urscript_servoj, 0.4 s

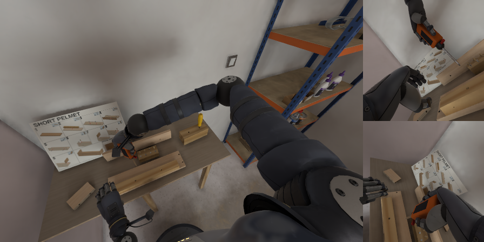R joints 87 20 -105 101 55 -48 53, 503 62 1087, -2 1 -100, 71 71 -1, 36, tips 16 22 124, 21 72 125, 5 73 126, -12 72 122, -27 69 109. L joints 26 38 -99 110 -59 -101 106, 409 168 969, 71 23 -66, -67 -8 -74, 40, tips 15 -19 124, 21 -74 125, 4 -75 125, -12 -75 122, -28 -77 109. Torso joints 890. Base. Camera 124 -33 1602, 63 -28 -72, -41 -91 0
servoj([1.5100, 0.3443, -1.8309, 1.7678, 0.9579, -0.8346, 0.9189]) # right
rq_move(159) # right
set_thumb([0.016, 0.022, 0.124]) # right
set_index([0.021, 0.072, 0.125]) # right
set_middle([0.005, 0.073, 0.126]) # right
set_ring([-0.012, 0.072, 0.122]) # right
set_little([-0.027, 0.069, 0.109]) # right
servoj([0.4621, 0.6670, -1.7288, 1.9149, -1.0277, -1.7558, 1.8435]) # left
rq_move(149) # left
set_thumb([0.015, -0.019, 0.124]) # left
set_index([0.021, -0.074, 0.125]) # left
set_middle([0.004, -0.075, 0.125]) # left
set_ring([-0.012, -0.075, 0.122]) # left
set_little([-0.028, -0.077, 0.109]) # left
set_torso([0.890])
set_base([0.000, 0.000, 0.0000])

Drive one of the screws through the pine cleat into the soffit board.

servoj([1.5108, 0.3472, -1.8643, 1.5553, 1.1172, -0.6999, 0.6776]) # right
rq_move(199) # right
set_thumb([0.017, 0.055, 0.113]) # right
set_index([0.020, 0.053, 0.120]) # right
set_middle([0.004, 0.061, 0.121]) # right
set_ring([-0.012, 0.067, 0.120]) # right
servoj([0.3688, 0.5860, -1.7444, 1.7316, -1.2459, -1.7368, 2.0721]) # left
rq_move(148) # left
set_torso([0.891])
set_base([0.000, 0.000, -0.0002])
